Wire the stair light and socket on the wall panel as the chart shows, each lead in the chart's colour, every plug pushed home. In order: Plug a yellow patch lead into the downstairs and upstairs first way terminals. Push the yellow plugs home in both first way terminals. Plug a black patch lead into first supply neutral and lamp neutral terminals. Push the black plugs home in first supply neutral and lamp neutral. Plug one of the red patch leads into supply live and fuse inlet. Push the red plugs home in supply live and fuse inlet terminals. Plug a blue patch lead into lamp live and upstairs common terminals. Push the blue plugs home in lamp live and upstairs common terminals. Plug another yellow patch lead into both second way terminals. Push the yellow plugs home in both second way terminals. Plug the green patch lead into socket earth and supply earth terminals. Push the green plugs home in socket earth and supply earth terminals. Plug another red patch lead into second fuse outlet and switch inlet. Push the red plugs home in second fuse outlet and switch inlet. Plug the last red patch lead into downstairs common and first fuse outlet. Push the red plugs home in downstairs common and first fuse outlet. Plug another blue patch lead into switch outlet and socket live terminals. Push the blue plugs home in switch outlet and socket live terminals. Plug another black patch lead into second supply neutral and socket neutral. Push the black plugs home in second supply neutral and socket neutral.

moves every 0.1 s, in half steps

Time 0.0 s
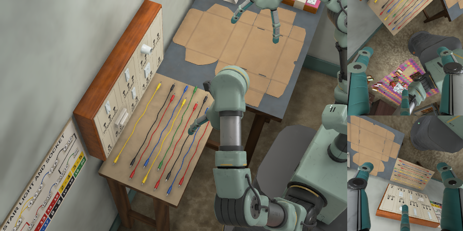C560 R563762482500600500446500416142t500418647i571541647m429541647e622741470 L529775392500600500554500584142t500582647i571459647m429459647e535750331

R503498499 L503498499
R503494499e494496500 L503492499
R503480499e495484502 L503478499e499482504
R504466500e497468503 L503464499e499468504
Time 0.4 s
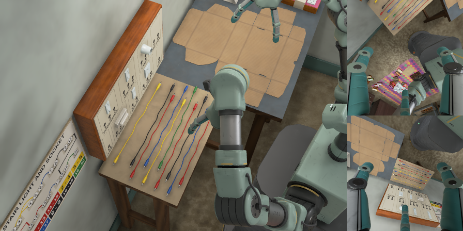C560 R563760482500600500446500416142t500418647i571541647m429541647e621740470 L529773392500600500554500584142t500582647i571459647m429459647e535749331

R504458500e495462502 L504460500e497462503
R504468500e495470502 L504468500e495470502
hold
hold
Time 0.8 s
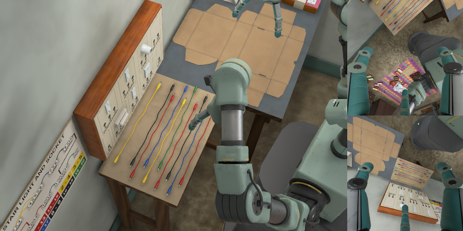C560 R563755482500600500446500416142t500418647i571541647m429541647e622734470 L530768392500600500554500584142t500582647i571459647m429459647e535743331

hold
hold
hold
hold
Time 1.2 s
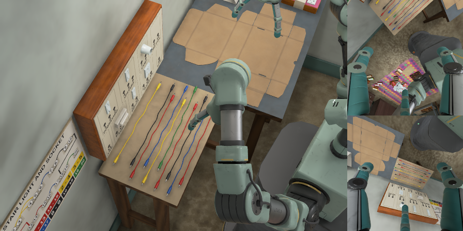C560 R563755482500600500446500416142t500418647i571541647m429541647e622734470 L529768392500600500554500584142t500582647i571459647m429459647e535743331

B497500504
B487499518
B475497535
B466496547
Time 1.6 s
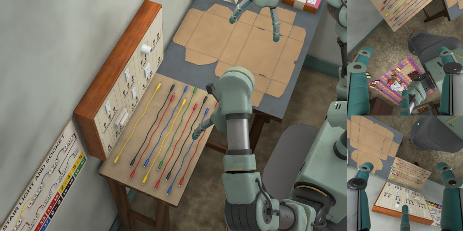C560 R561756476501600499452500412142t500418647i571541647m429541647e622734468 L534768384501600500548500588142t500582647i571459647m429459647e543743324

B466496547
B474498535
B488499516
L478506517
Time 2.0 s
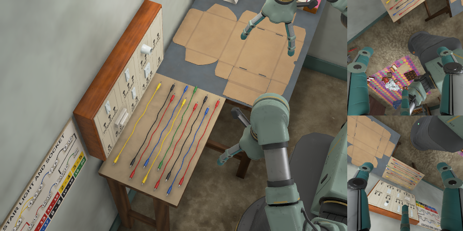C560 R568754462499600501460500409142t500418647i571541647m429541647e623734462 L547767369499600501541500591142t500582647i571459647m429459647e559743311

hold
hold
hold
hold
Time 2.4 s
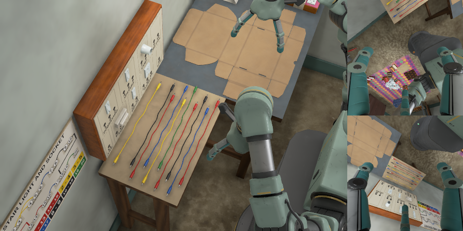C560 R562756466501600500459500409142t500418647i571541647m429541647e623734463 L542768373501600500541500591142t500582647i571459647m429459647e558743312

hold
hold
hold
hold
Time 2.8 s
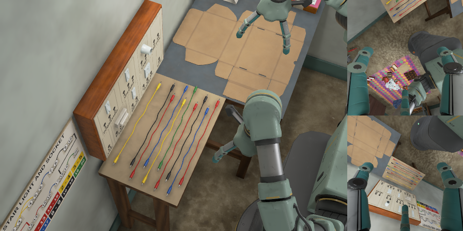C560 R564755465500600500459500409142t500418647i571541647m429541647e623734463 L544768371500600500541500591142t500582647i571459647m429459647e559743312

hold
hold
hold
L508498497
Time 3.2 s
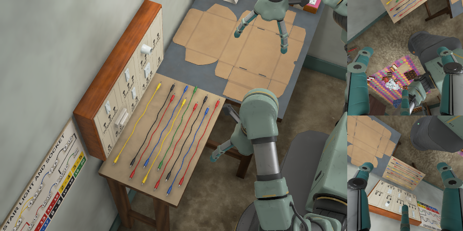C560 R564755465500600500459500409142t500418647i571541647m429541647e623734463 L544768371500600500541500591142t500582647i571459647m429459647e558743312

R505498498 L500502500
L492508503
L487512506
L485516505501502498500
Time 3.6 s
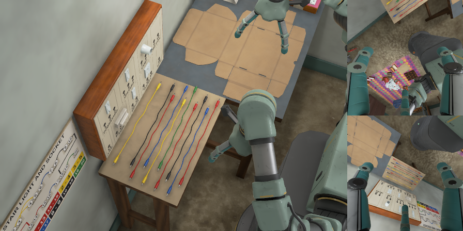C560 R564755465500600500459500409142t500418647i571541647m429541647e623734463 L542770372500600500541500591142t500582647i571459647m429459647e557744312

L484520507503502499500e483512500
L483526506503502499500e481514499
L479532509503502499500e478518500
L476538512503500497500e472522500
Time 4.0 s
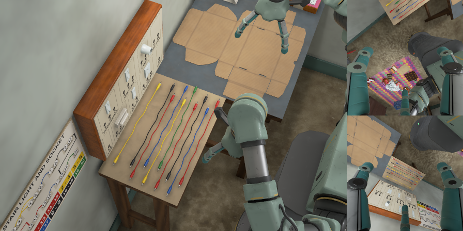C560 R564755465500600500459500409142t500418647i571541647m429541647e623734463 L538775373502600502542498591142t500582647i571459647m429459647e554746312

L473544515506500496500e468526500
L471548519509500495500e467530498
R502500501 L472554521509500495500e465534497
L474558522509500493500e462538498
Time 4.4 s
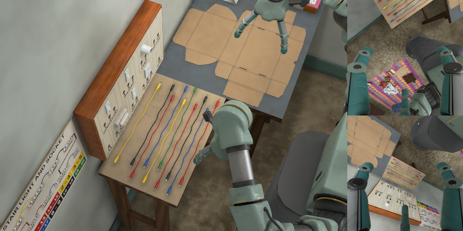C560 R564755465500600500459500409142t500418647i571541647m429541647e623734463 L533785377505600506542493591142t500582647i571459647m429459647e548752311

L477562525512498492500e461540495
L478566528514498491500e459546495
L482570534517496489500e460548493
L486574535518494486500e460552493
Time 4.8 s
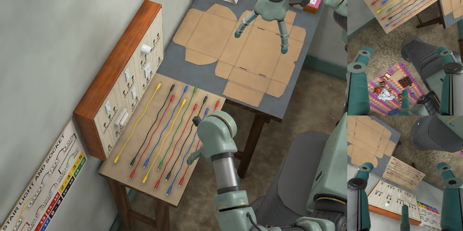C560 R564755465500600500459500409142t500418647i571541647m429541647e623734463 L528797383511598515539482590142t500582647i571459647m429459647e541759310

L489578539520490482500e461556491
L495580541523488481500e461560489
L502578544524486477500e462564487
L508576544525482473500e465566486
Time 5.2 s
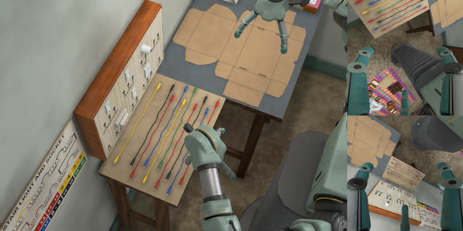C560 R564755465500600500459500409142t500418647i571541647m429541647e623734462 L527812391522593529529465589142t500582647i571459647m429459647e535769308

L513574544527478470500e465570484
L517572545526474467500e469572481
L520568547527472463500e473572481
L525562546527468459500e476578480
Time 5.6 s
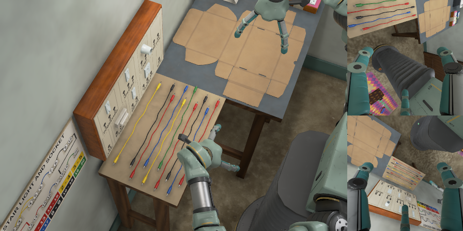C560 R564755465500600500459500409142t500418647i571541647m429541647e623734463 L530825400535580548505447585142t500582647i571459647m429459647e529782304

L526558544528464457500e481578477
L524550542525460454500e485574477
L521542540523458451500e489570479
L516536541523456447500e492570477
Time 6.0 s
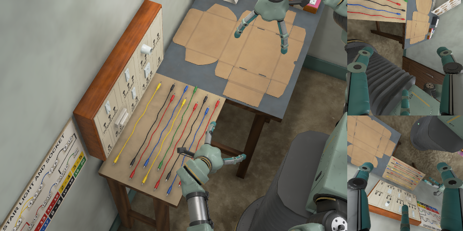C560 R564755465500600500459500409142t500418647i571541647m429541647e623734463 L534834408541560569468439572142t500582647i571459647m429459647e527795300

L508528540523452447500
L500524539520450448500
L492518538518450449500
L484516536517450451500e498546495
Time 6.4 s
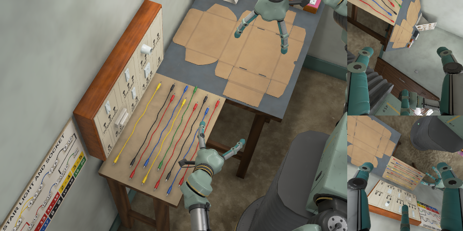C560 R564755465500600500459500409142t500418647i571541647m429541647e623734463 L533838416533538587429449549142t500582647i571459647m429459647e526806296

L475514537516450453500e496536500
L466514536513448456500
L459516533512448459500
L452518529510448463500
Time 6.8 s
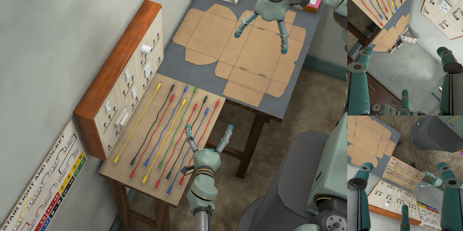C560 R564755465500600500459500409142t500418647i571541647m429541647e623734463 L526841422511523597407469519142t500582647i571459647m429459647e525811297

L448524523508448464500
L444528517504446467500
L444534510504446469500
L444538501502446473500
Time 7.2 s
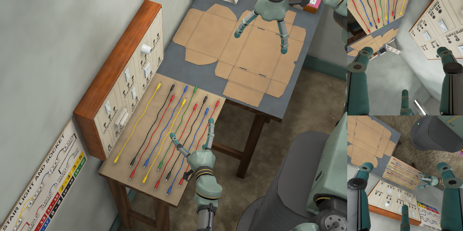C560 R564755465500600500459500409142t500418647i571541647m429541647e623734463 L515847425484521596402490485142t500582647i571459647m429459647e523814301

L445544491499446476500
L449550482495448479500e491506529
L452552475495448481500e489506528
L457554468493450484500e490506531
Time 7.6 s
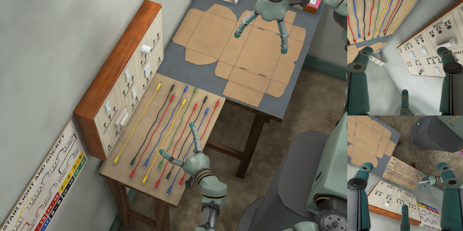C560 R564755465500600500459500409142t500418647i571541647m429541647e623734463 L504856421457527586411503454142t500582647i571459647m429459647e522816305

L462554461491450486500e488510530
L466552455489452489500e492510527
L470550450488454493500e492510527
L476546446486456497500e492510527
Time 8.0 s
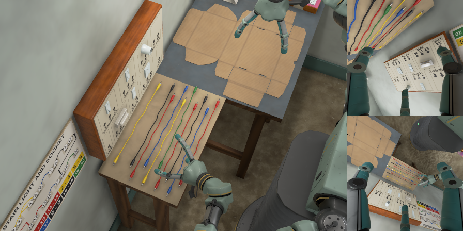C560 R564755465500600500459500409142t500418647i571541647m429541647e623734463 L497867412436535568428505430142t500582647i571459647m429459647e520818309

L483542444486460499500e493508528
L488536444485462500500e492508525
L490530444483466504500e494508526
L493526446483468506500e494510526
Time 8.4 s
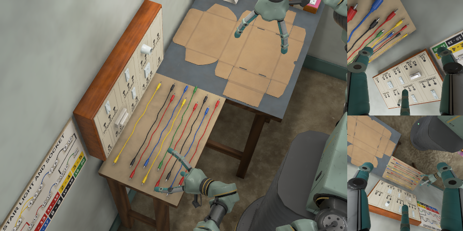C560 R564755465500600500459500409142t500418647i571541647m429541647e623734463 L494874401422541548446497416142t500582647i571459647m429459647e519819313

L495520447484472509500e495508524
L500516451484474509500e495510519
L501510453483478511500e496510520
L503506458483480511500e496508522
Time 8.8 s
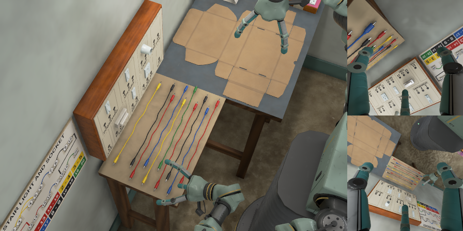C560 R564755465500600500459500409142t500418647i571541647m429541647e623734463 L493877392414540531460485410142t500582647i571459647m429459647e519821316

L504502463484484513500e496508520
L506500468485486511500e496506520
L507498471485488511500e497506518
L508494475487490512500e497506518
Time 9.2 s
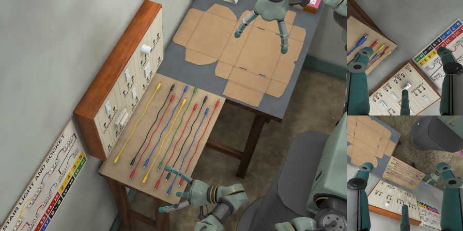C560 R564755465500600500459500409142t500418647i571541647m429541647e623734463 L494877386409536520469474409142t500582647i571459647m429459647e518822319

L509494478487492512500e498508516
L509492482487494510500e499506514
L508492486489496511500e497504512
L509490488490498509500e499502513
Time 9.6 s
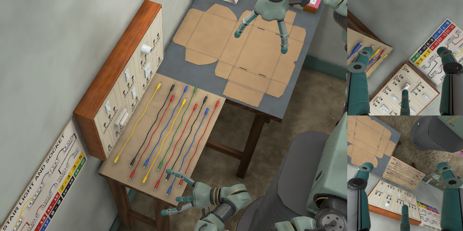C560 R564755465500600500459500409142t500418647i571541647m429541647e623734463 L495876382406531515474465410142t500582647i571459647m429459647e518824321

L508492490490498509500e498504510
L507492494493498508500e497500512
L506494496493500506500
L506494496496500505500
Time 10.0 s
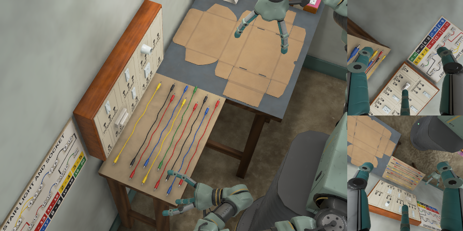C560 R564755465500600500459500409142t500418647i571541647m429541647e623734463 L495875381405528513476459412142t500582647i571459647m429459647e518824323

L505494498496500505500
L505494498
Le499496508
hold
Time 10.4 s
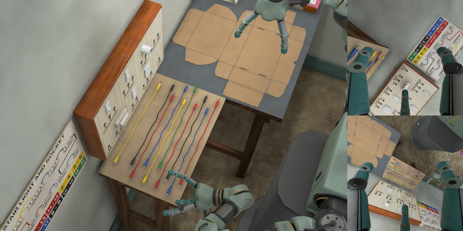C560 R564755465500600500459500409142t500418647i571541647m429541647e623734463 L496875381404527512477458412142t500582647i571459647m429459647e518825323

hold
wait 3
L504496500
L506494500
hold
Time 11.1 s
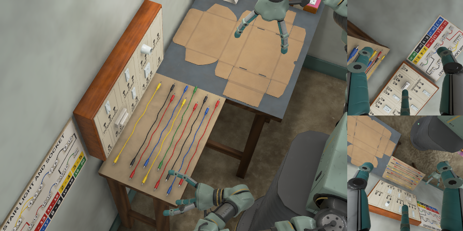C560 R564755465500600500459500409142t500418647i571541647m429541647e623734462 L496875381404527512477458412142t500582647i571459647m429459647e518825323

hold
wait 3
R504502501500498500500
R504504501500494500500
R501508503499492497500
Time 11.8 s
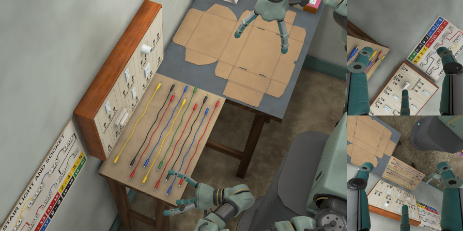C560 R564756466500600500461500408142t500418647i571541647m429541647e623734463 L496874381404527512477458412142t500582647i571459647m429459647e518825323

R500512504499488497500
R498516506499486497500e493504508
R498518506498482499500e496504511
R495520507498480499500e494506510
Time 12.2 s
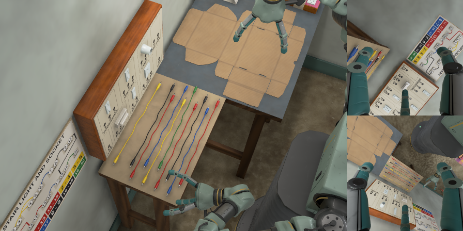C560 R563759467502600499470500405142t500418647i571541647m429541647e623735464 L496874381404527512477458412142t500582647i571459647m429459647e518825323

R495524507498476499500e492510514 L504498500
R493530506496474499500e492510516
R491534505494472500500e491510518
R487536506493470502500e490512520
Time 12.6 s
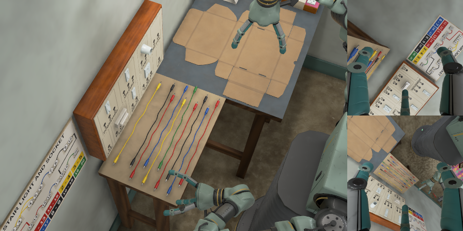C560 R561764468503600497486497401142t500418647i571541647m429541647e623736467 L496875381404527512477458412142t500582647i571459647m429459647e518825323

R486540503492468503500e489512523
R483542500492466503500e490514524
R480546496489464506500e490514524
R477548493486462508500e490516524
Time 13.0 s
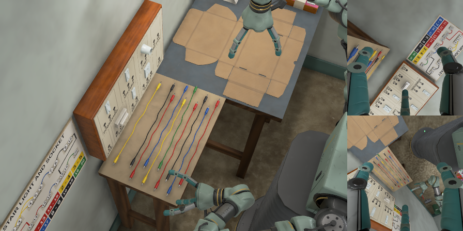C560 R557773468502600491509491401142t500418647i571541647m429541647e622738471 L496874381404527512477458412142t500582647i571459647m429459647e518825323

R475552488485464511500e490518526
R472554483482464512500e489518528
R470556478482466514500e491520529
R470556473478468517500e490520531
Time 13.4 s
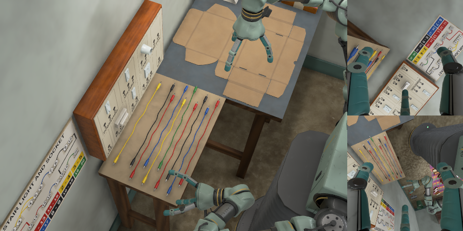C560 R551783464498598480532482407142t500418647i571541647m429541647e622741476 L496874381404527512477458412142t500582647i571459647m429459647e518825323

R468556466477470521500e489524532
R466554461474472522500e489524532
R463552458473476524500e488526532
R462548455471480525500e488526532
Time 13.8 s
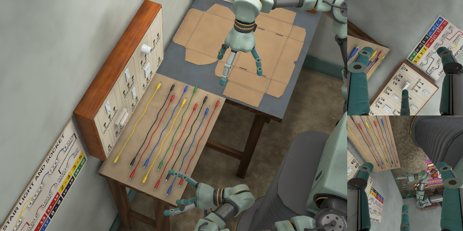C560 R544793456490593464550474418142t500418647i571541647m429541647e621745482 L496874381404527512477458412142t500582647i571459647m429459647e518825323

R461546450470486527500e489530532
R461544450467490528500e489530534
R460540450467496528500e489532534
R458536453467500528500e487532534
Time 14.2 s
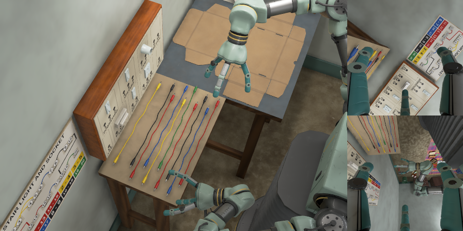C560 R536801447478581446560467427142t500418647i571541647m429541647e620749487 L496874381404527512477458412142t500582647i571459647m429459647e518825323

R459532456467506528500e488534532
R460530461466512525500e489536532
R459528467467518524500e489538532
R460528476468524522500e491538533
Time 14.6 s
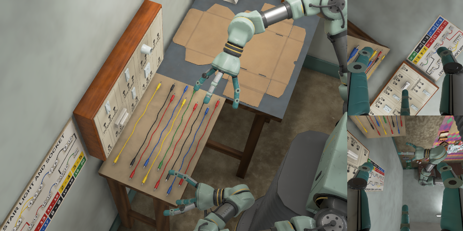C560 R527807439462564433560462430142t500418647i571541647m429541647e618755493 L496875381404527512477458412142t500582647i571459647m429459647e518825323

R463530485471530519500e491538533
R465534495474534516500e493538534
R468538505476538512500e492540531
R473544515480540507500e493540529
